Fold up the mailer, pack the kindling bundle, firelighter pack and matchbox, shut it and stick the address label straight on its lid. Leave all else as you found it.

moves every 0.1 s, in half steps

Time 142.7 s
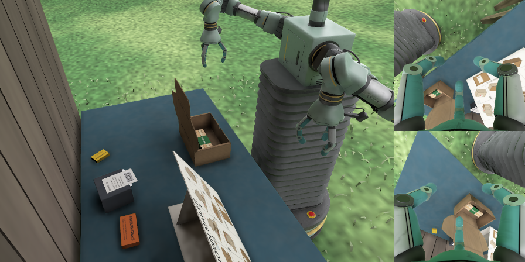C537 R511641579500600500546500411097t500444646i549528646m451528646e529592647 L581641418500600500513500401065t500540647i535480647m465480647e641616405

B506523430
B506525426
B506526423
B507527420
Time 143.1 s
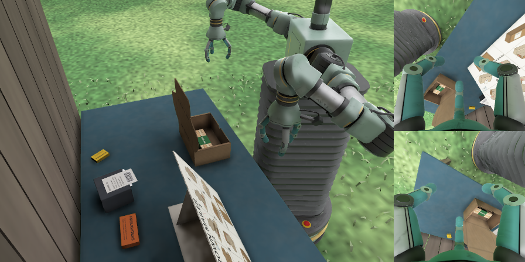C537 R518641592500600500526500403097t500444646i549528646m451528646e551592654 L551641419500600500491500400065t500540647i535480647m465480647e607616394

B507527419
B507527419
R502498502 B507527420
B507526422
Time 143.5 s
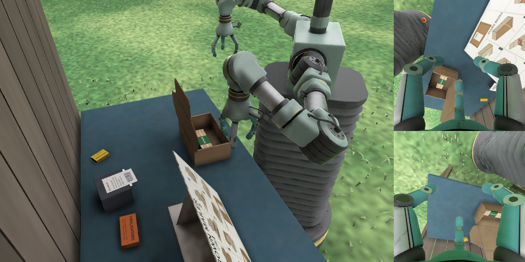C537 R530641604500600500501500400097t500444646i549528646m451528646e577592656 L520641429500600500467500405065t500540647i535480647m465480647e568616390

B506525426
B505524430
B505522436
B505519442
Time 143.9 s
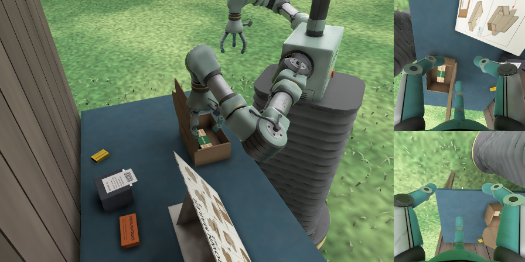C537 R542641612500600500480500402097t500444646i549528646m451528646e599592653 L495641443500600500448500415065t500540647i535480647m465480647e534616395

B504517450
B503514458
B502511467
B502508476
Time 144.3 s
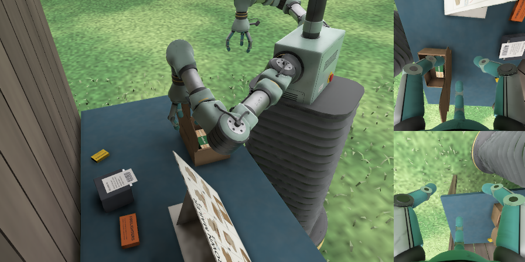C537 R550641616500600500468500405097t500444646i549528646m451528646e612592649 L481641454500600500437500422065t500540647i535480647m465480647e513616402

B501505485
hold
hold
L496496498t500501500 B500500500
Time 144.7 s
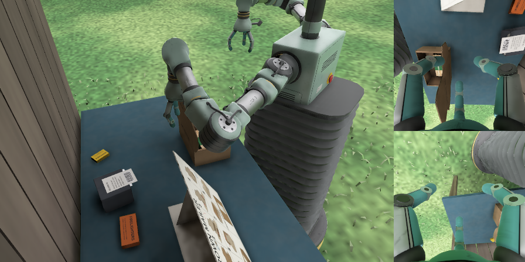C537 R552641616500600500465500406097t500444646i549528646m451528646e615592648 L479641456500600500435500424065t500540647i535480647m465480647e510616403

L458496485500508500500t500503500i502499500m498499500
Re497500499 L415498471500514500500t500504500i503498500m497498500e483476511
L385498462500520500500t500504500i504498500m497498500e476472521
Re497502499 L377500458498520501500m497498500e466472525
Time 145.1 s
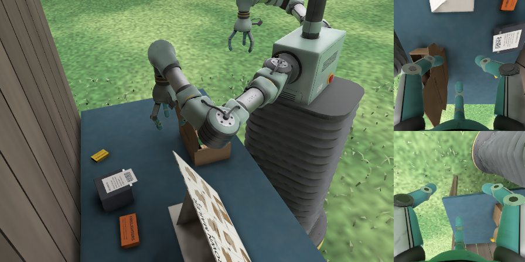C537 R552641616500600500465500406097t500444646i549528646m451528646e615591648 L466641452501600500430501429070t500544647i537478646m463478647e507613405

L380506451499522503500t500504500i504498500m496498500e465482531
L390518444499522503500e466494528
L408536432499524503500t500505500i504497500m496498500e479502519
L429556420499524503500i503498500m497498500e493504504
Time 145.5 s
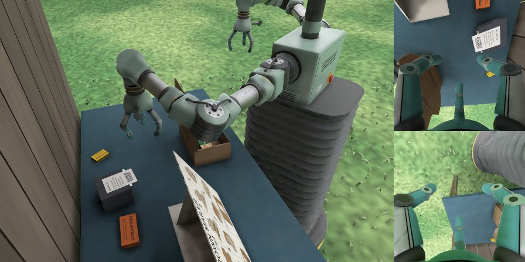C537 R552641616500600500465500406097t500444646i549528646m451528646e615592648 L445644443501600501421501439078t500548647i541476646m459476647e502611409

L454574411499524503500t500504500i504498500m496498500e512500492
L476584408499522503500t500503500m496498500
L490590407499522503500t500504500i504498500m496498500
L496592409499520503500t500504500i504498500m497498500
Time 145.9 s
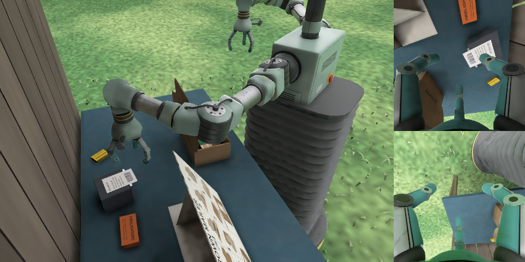C537 R552641616500600500465500406097t500444646i549528646m451528646e615592648 L439660426501600500413501451087t500552647i544474647m455474647e505611406

L496592409499520503500t500505500i504497500m496498500
L496592409499520503500i504498500m497498500
L496592409498520501500t500504500i504498500m496498500
L497592410498520501500t500503500i504498500m496498500
